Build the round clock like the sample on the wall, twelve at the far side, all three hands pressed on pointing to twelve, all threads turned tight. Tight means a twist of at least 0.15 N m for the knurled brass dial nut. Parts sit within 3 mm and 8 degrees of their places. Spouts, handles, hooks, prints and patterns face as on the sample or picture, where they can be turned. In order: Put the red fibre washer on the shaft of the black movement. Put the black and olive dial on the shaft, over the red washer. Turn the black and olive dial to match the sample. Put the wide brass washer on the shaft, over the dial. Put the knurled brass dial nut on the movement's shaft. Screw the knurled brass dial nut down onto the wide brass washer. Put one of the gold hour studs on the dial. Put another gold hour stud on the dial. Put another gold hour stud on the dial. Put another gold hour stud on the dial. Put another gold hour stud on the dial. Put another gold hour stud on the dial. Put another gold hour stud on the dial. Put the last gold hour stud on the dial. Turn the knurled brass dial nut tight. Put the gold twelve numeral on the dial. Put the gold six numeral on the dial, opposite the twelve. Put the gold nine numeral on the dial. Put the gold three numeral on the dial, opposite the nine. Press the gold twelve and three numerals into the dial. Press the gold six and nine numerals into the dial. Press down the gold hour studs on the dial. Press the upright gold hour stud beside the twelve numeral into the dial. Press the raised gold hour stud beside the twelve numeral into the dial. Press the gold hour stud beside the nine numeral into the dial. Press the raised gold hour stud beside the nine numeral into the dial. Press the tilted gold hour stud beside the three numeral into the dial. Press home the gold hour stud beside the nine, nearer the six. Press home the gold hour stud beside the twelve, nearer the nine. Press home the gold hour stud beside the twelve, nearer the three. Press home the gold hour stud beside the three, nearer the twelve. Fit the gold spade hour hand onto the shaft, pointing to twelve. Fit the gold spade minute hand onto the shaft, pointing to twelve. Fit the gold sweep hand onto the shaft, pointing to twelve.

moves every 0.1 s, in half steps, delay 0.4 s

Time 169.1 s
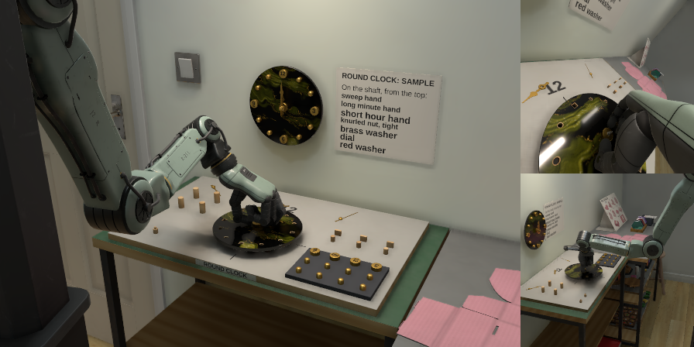C521 R498652553500600500599500486013t522533629i523579631m508552589r486549579e439599473

R502500501503434499500
R500502500502438501500
R502500501502442501500
R502500501502442501500
R500500500502442501500
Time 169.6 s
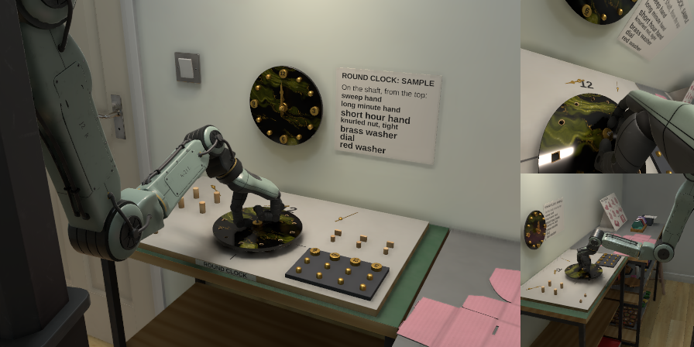C521 R499652553500600499590500543013t522533629i523579631m508552589r486549579e437603458

R500500500500444500500
R502500501500444500500
R501500503502444501500
R501500503502442501500
R500500500500440500500
